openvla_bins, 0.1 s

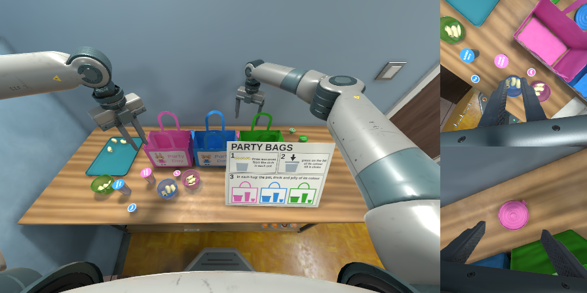R 148 -155 817, 0 66 75, 87 36 -32, 106. L -289 -10 529, 1 66 75, 67 -57 49, 26. Base. Head 0 49. Camera 655, 0 -66 -75

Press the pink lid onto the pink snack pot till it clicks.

128 134 134 128 128 128 212 121 125 127 128 138 139 52 128 128 128 128 128
